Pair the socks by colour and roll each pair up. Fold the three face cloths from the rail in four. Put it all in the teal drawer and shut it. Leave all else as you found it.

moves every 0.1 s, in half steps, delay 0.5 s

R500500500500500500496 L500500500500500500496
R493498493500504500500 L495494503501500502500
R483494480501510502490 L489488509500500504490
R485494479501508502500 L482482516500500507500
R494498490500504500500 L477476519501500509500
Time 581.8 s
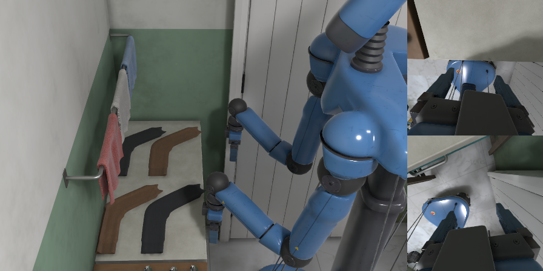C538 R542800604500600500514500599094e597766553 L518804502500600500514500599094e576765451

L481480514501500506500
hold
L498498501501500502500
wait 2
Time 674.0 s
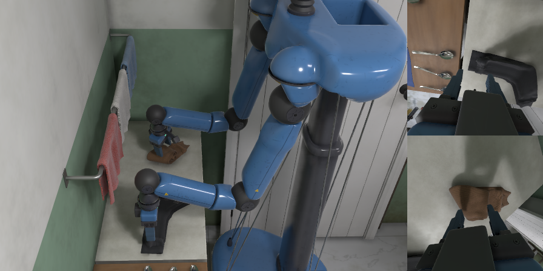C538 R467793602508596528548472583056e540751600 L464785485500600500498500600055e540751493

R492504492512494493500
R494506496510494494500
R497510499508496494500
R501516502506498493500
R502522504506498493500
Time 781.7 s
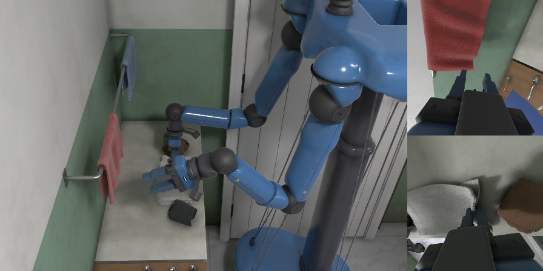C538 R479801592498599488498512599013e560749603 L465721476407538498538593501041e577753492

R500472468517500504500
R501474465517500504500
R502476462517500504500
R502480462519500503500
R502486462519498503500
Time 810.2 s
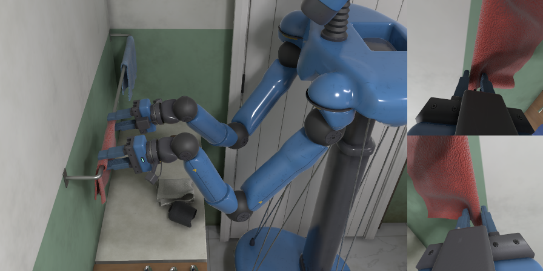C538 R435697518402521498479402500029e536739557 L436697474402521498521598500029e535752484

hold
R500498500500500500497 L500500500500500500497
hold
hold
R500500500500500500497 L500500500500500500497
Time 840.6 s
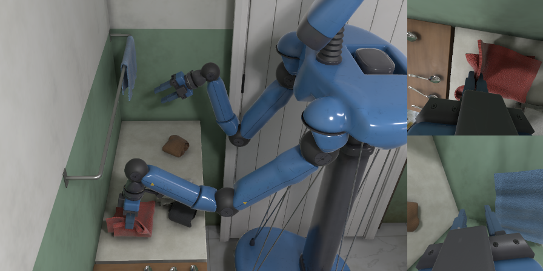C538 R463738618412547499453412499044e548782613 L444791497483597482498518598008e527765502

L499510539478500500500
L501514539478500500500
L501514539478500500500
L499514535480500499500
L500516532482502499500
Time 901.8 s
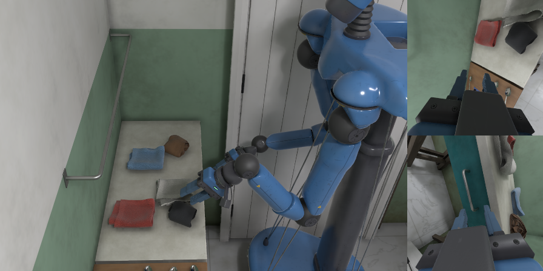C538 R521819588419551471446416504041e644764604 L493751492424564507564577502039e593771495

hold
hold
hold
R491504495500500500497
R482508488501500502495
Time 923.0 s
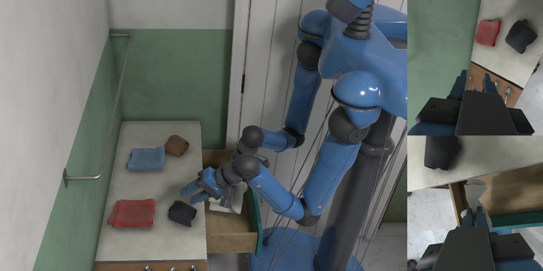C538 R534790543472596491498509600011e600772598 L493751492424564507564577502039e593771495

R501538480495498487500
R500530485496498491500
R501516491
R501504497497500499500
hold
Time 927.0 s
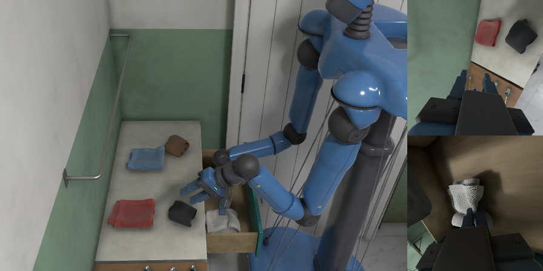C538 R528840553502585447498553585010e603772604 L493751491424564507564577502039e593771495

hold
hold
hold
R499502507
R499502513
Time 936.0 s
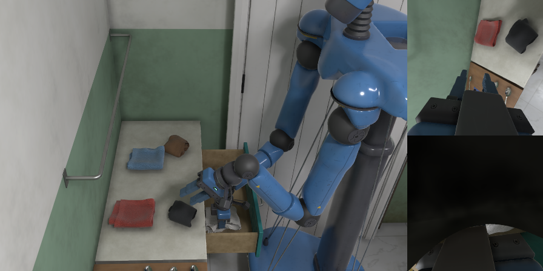C538 R527841540500600505494495600004e588769589 L493751491424564507564577502039e593771494

R500470543485502500500
R501478545485502500500
R499484546485502500500
R499488546482502499500
R500492548482502499500
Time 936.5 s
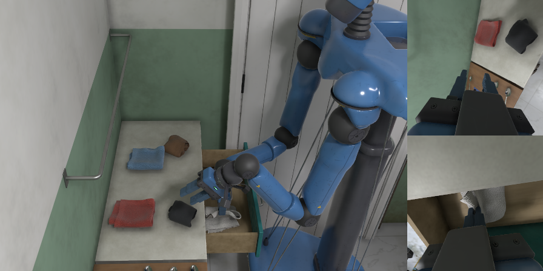C538 R528830548500600496495504600005e593771596 L493751491424564507564577502039e593771495

R501494549482502499500
R499496550482502499500
R499500550483500501500
R499506550483500501500
R500512552482500499500
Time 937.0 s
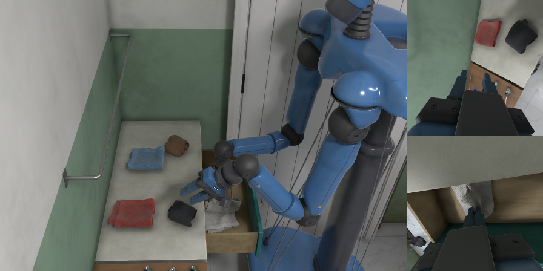C538 R527824560501598480497520598005e601772602 L493751491424564507564577502039e593771495

R500520552482500499500
R499524550483500501500
R499528546485500500500
R499530539485500500500
R499530535487500501500
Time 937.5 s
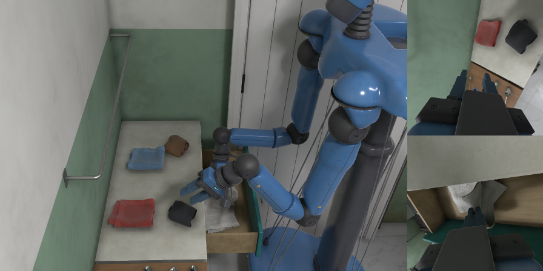C538 R527823574501593464498536593005e606772605 L493751492424564507564577502039e593771495

R500530530489500500500
R500532526491500499500
R499532524491502499500
R499532524493502499500
R500530522494500500500
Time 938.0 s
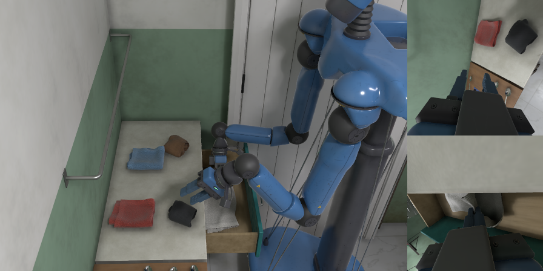C538 R527830587501586449498551586005e605772605 L493751492424564507564577502039e593771495

R501526517494500500500
R501520513496500500500
R499510507
hold
hold
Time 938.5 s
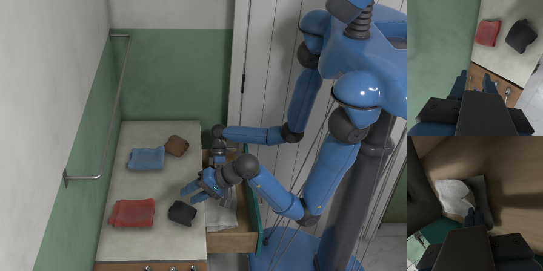C538 R527839594501581441499559581005e600772606 L493751492424564507564577502039e593771495

R501498497502500499510
R501498497502500499512
R501498497503500501500
R501496497503500501518
R500496496503500501500
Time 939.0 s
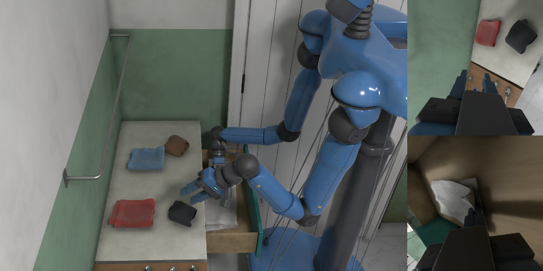C538 R527843597501579438499562579005e597772608 L493751492424564507564577502039e593771495

R499496498504500500500
R499496509506500500500
R499496520508500499500
R501494528511500500500
R500494530513500501500
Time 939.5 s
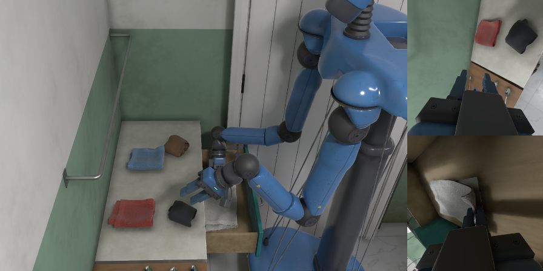C538 R527843597501580440498560580016e599772607 L493751492424564507564577502039e593771495

R499492524515500500500
R501490517517500499504
R500478506516500502500
R501464497514500503508
R502452490514502503500
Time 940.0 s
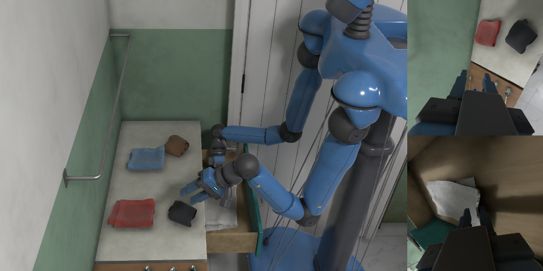C538 R527842600501584446499554584023e599772607 L493751492424564507564577502039e593771495

R503446486517502504511
R502450484517500504500
R502464480514500503504
R500482470513500501500
R501496456515500500505
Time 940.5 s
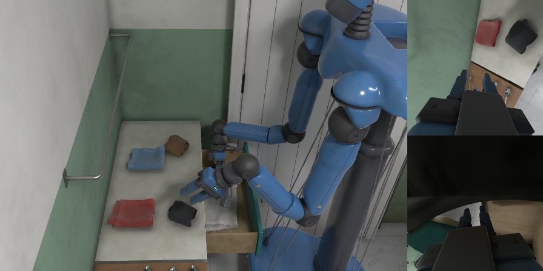C538 R527836604500591459498541591023e603772605 L493751492424564507564577502039e593771495

R501502439517500499500
R501502424517500499505
R500504411518500501500
R503506403518500501504
R504504399515500500500
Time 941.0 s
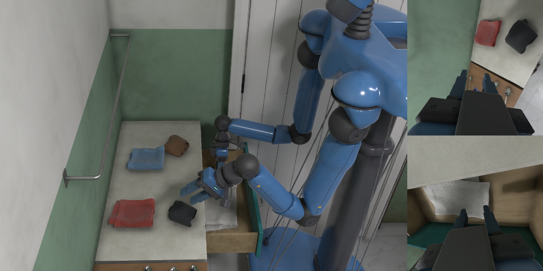C538 R527826598497596473498527596038e608772604 L493751492424564507564577502039e593771495

R502504400513500501504
R500504407513500499500
R501504413513500499503
R502502426511500500500
R503502445508500499500
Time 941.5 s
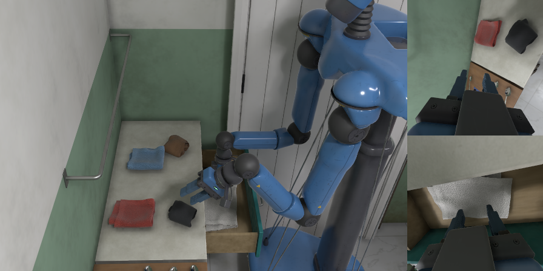C538 R528827577497599490498510600052e607772605 L493751492424564507564577502039e593771495

R501500471
R501500491500500500500
hold
hold
hold
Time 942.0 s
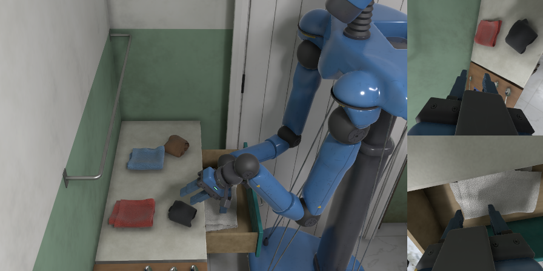C538 R528828552496600504498496600059e595771597 L493751491424564507564577502039e593771495

hold
R490512517499502507508
R481526538495506513520
R476534551494508518500
R472538553495508519526
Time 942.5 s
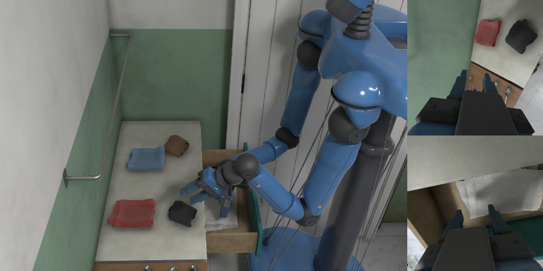C538 R529828548497600505498495600059e593771595 L493751492424564507564577502039e593771495

R477538544496508517500
R485536532496506512500
R492532516
R498528505
R500526500501500502500
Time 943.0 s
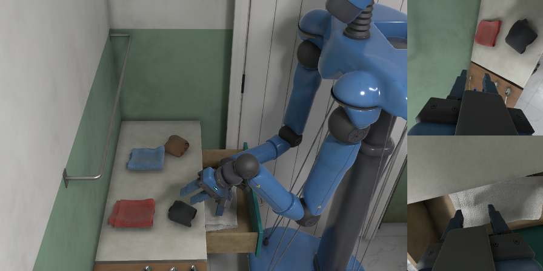C538 R524834557487599502503498600065e598771599 L493751492424564507564577502039e593771495

R500524500
R500520500
R500516500
R501510497500498500500
R502508495500494500500
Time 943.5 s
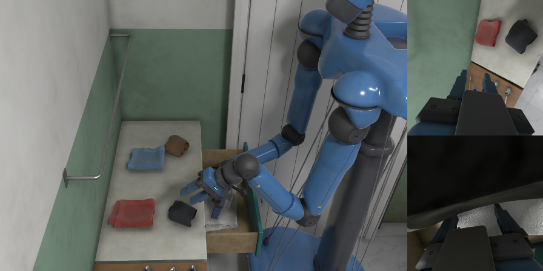C538 R521843562480598501507500600085e601772602 L493751491424564507564577502039e593771495

R503508492500490500500
R505508491500488500500
R507508491499488498500
R507508491499488498500
R506508489500488500500
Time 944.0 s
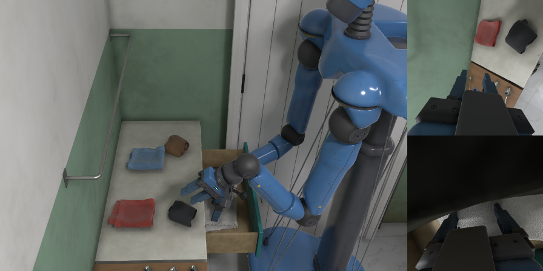C538 R521846562479598501506500600085e600772601 L493750492423564507564577502039e593771495

R506508489500488500500
R507508491499490498500
R508508492499490498500
R507508495499492498500
hold
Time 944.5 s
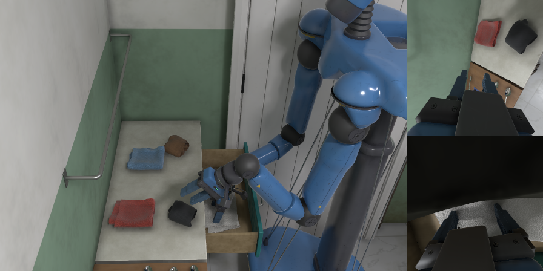C538 R522846560479598499495500600085e601772601 L493751492424564507564577502039e593771495

R504508498
hold
hold
R504496498
R505482496
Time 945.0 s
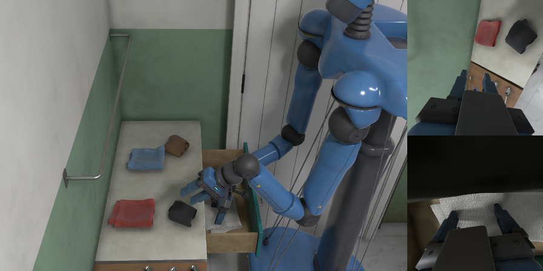C538 R522846558479598497487500599086e601772601 L493751492423564507564577502039e593771495

R502472495500498500500
R501464497
R501466497
R501472497
R499484498
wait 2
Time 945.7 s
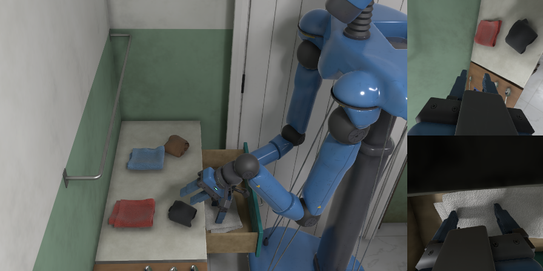C538 R523843557480598497487500599085e601772601 L493751491424564507564577502039e593771495

hold
R503506481505502496497
R504512464507504491500
R505516450510506487500
R506520448509506485497
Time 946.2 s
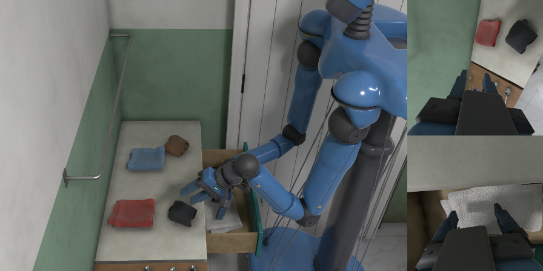C538 R523837557479598497486500599085e602772602 L493751491424564507564577502039e593771495

R506520456508504488497
R505518470507502491497
R504516483502502495497
R502514495499500498497
R500514500500500500497
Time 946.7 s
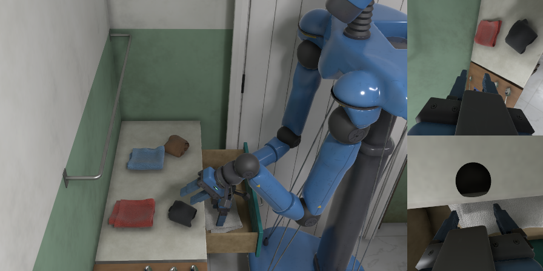C538 R524840548486599504490495599082e596771597 L493751492424564507564577502039e593771495

R500514500500500500497
R500514500500500500497
R500510500500500500497
R501504502500500500497
R500504504500500500497
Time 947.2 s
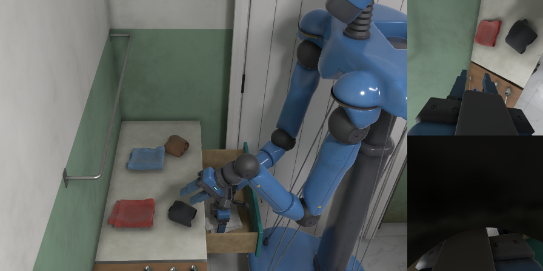C538 R525845543492599508491492599073e588769589 L493751492424564507564577502039e593771495

R499504507500500500497
R501504508500500500497
R501504508500500500497
R501502508500500500497
R501502508502500499497
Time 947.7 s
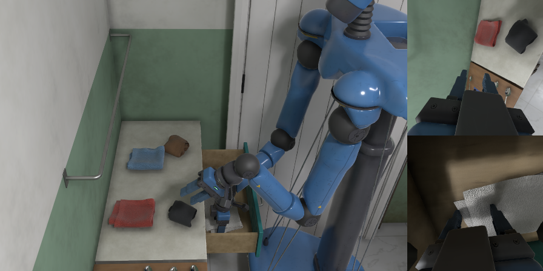C538 R525847543492599507491492599067e588769589 L493750491423564507564577502039e593771495

R501504508502500499497
R500502506500500500497
R501502508500500500497
R499502509500500500497
R499502507500500500497
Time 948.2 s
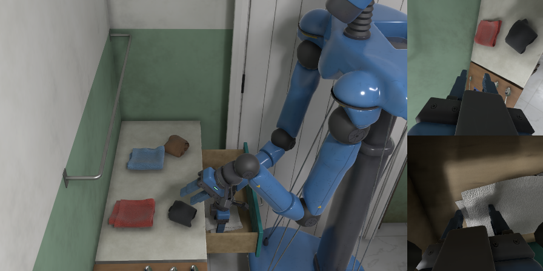C538 R525847544492599507491492599059e588769590 L493751491424564507564577502039e593771495

R500502504500500500497
R501502502500500500497
R501502502500500500497
R501502502500500500497
R501502502500500500497
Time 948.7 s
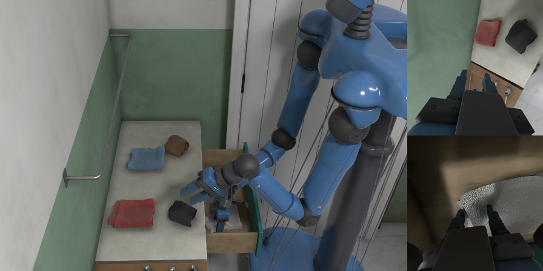C538 R524847546492599507491492599052e589769590 L493751491424564507564577502039e593771495

R502502499500500500497
R502502499500500500497
R500502500500500500497
R500502500500500500497
R500502500499500498497
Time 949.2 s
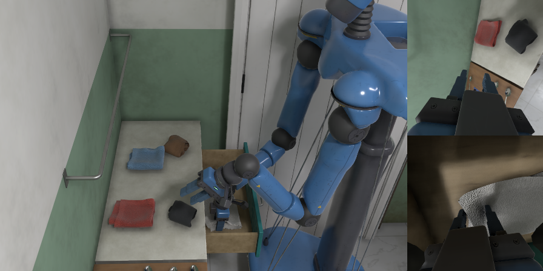C538 R524847546492599507491492599044e589769591 L493751492424564507564577502039e593771495

R500502500499500498497
R500502500500500500497
R500502500500500500497
hold
R502502499498500501497
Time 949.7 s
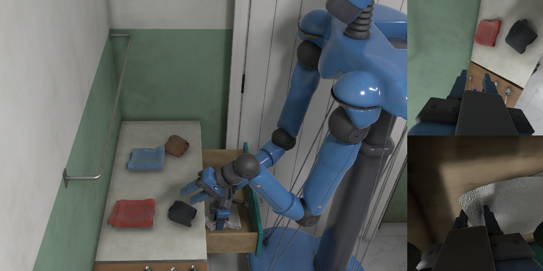C538 R524847546492599508491492599038e589769591 L493751492424564507564577502039e593771495

hold
R500502500500500500497
hold
R500502500500500500497
hold
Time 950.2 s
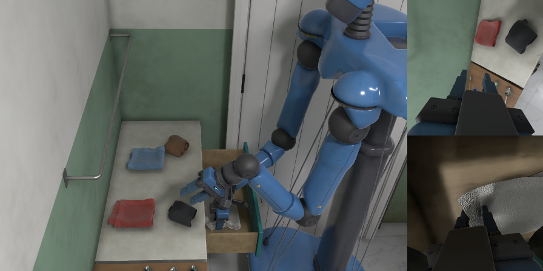C538 R524847546493599508491492599031e589769590 L493751492424564507564577502039e593771495

R502502499500500500497
hold
R500502500497500499497
hold
R500502500500500500497
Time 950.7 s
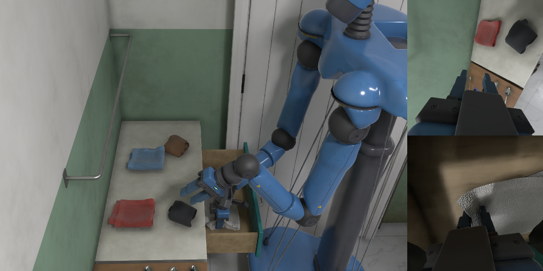C538 R524847546492599508491491599026e589769590 L493751492424564507564577502039e593771495

hold
R500504500500500500497
hold
R502502499498500501497
hold
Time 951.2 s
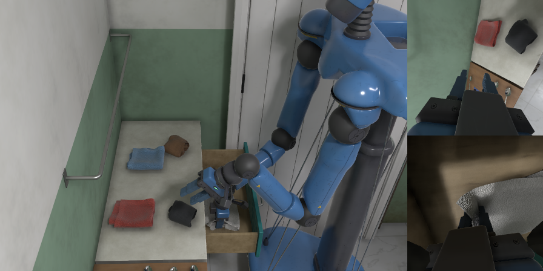C538 R524847546493599507491492599018e589769591 L493751492424564507564577502039e593771495

R500504500500500500497
hold
R500502500500500500497
hold
R500504500500500500497
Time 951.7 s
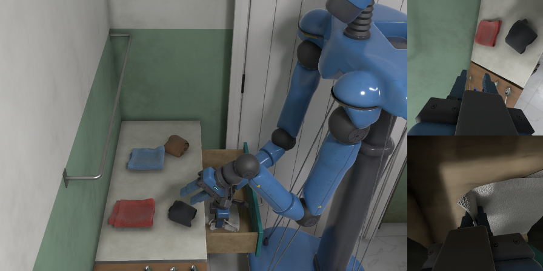C538 R524847546492599507491492599015e589769591 L493751492424564507564577502039e593771495

hold
R500502500498500501497
hold
R501504502499500498497
hold
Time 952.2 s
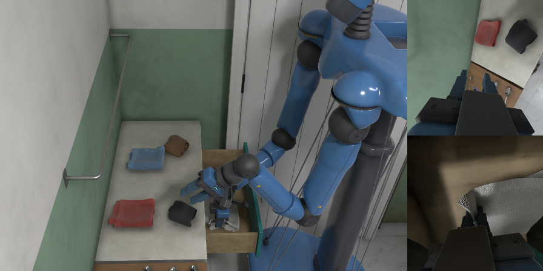C538 R524847546492599508491491599012e589769590 L493751492424564507564577502039e593771495

R503504501500500500500
hold
hold
R500502500500500500505
R502500499
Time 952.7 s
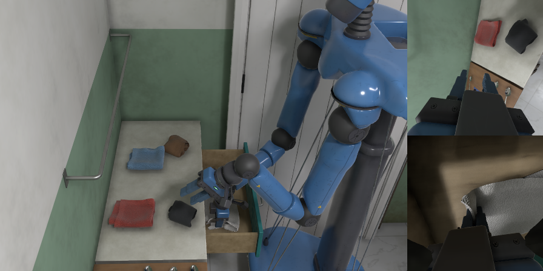C538 R524847546493599507491492599010e589769590 L493751491424564507564577502039e593771495

R502498499
R500496500
R500494500
R500492500500500500497
R500492500
R500494500500500500496
R500498500500500500490
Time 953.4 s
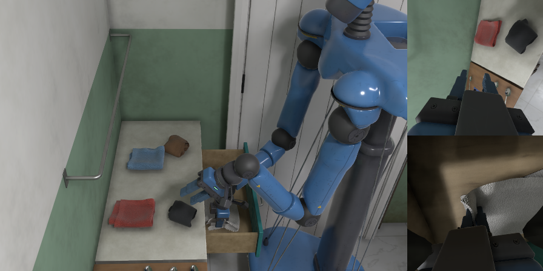C538 R525847546492599507491492599016e589769591 L493751491424564507564577502039e593771495

R500500500500500500503
R500500500500500500497
hold
hold
R500500500500500500506
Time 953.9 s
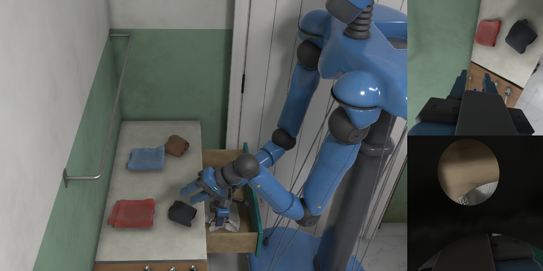C538 R525845546492599507491492599012e589769591 L493751492424564507564577502039e593771495

hold
hold
R500500500500500500506
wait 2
R500498500500500500510
R501498497500500500506
R502496499
R500494500
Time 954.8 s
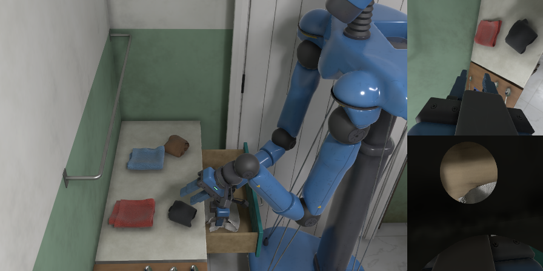C538 R524845546492599507491492599009e589769591 L493751492424564507564577502039e593771495

R500492500
R500490500
R500492500
hold
hold
